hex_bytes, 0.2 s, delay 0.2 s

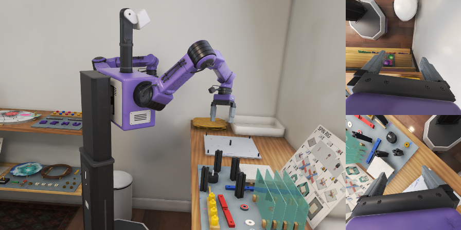R 257 426 1377, -7 95 -32, -73 17 67, 94. L -128 433 1941, 0 100 0, 21 0 98, 94. Base. Camera 666, 1 29 96, 100 -5 0

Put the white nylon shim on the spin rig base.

A465C69CB8CD95F717000800800800800800800000800800800
